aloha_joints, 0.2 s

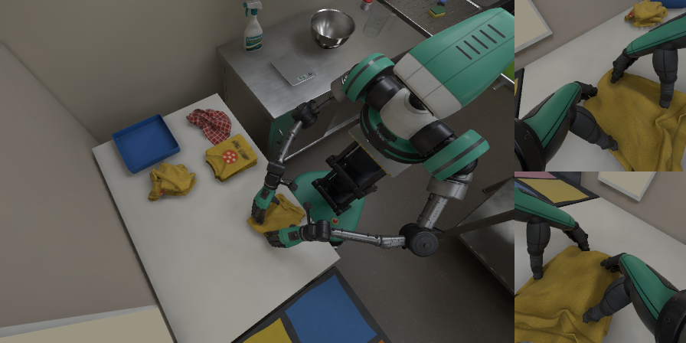R joints 36 21 -37 86 38 -59 25, 567 -44 845, -7 31 -95, 97 24 1, 96, tips 15 -12 123, 21 105 124, 4 107 126, -12 106 122, -28 104 102. L joints 51 33 -61 85 50 -48 37, 568 50 843, -8 -32 -94, -97 25 0, 96, tips 15 12 123, 21 -106 124, 4 -107 125, -12 -108 122, -28 -103 103. Torso joints 292. Base. Camera 830 161 1916, -28 -34 -90, -83 55 5
[0.895, 0.577, -1.067, 1.485, 0.875, -0.831, 0.652, 1.00, 0.015, 0.012, 0.123, 0.021, -0.106, 0.124, 0.004, -0.107, 0.125, -0.012, -0.108, 0.122, -0.028, -0.103, 0.103, 0.634, 0.363, -0.646, 1.499, 0.655, -1.037, 0.434, 1.00, 0.015, -0.012, 0.123, 0.021, 0.105, 0.124, 0.004, 0.107, 0.126, -0.012, 0.106, 0.122, -0.028, 0.104, 0.102, 0.292, 0.000, 0.000, 0.000]

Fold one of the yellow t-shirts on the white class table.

[0.890, 0.583, -1.067, 1.495, 0.877, -0.836, 0.656, 1.00, 0.015, 0.012, 0.123, 0.021, -0.106, 0.124, 0.004, -0.105, 0.126, -0.012, -0.106, 0.122, -0.028, -0.104, 0.102, 0.628, 0.367, -0.646, 1.505, 0.660, -1.047, 0.438, 1.00, 0.015, -0.013, 0.123, 0.021, 0.106, 0.124, 0.004, 0.105, 0.125, -0.012, 0.102, 0.123, -0.028, 0.104, 0.102, 0.291, 0.000, 0.000, 0.000]
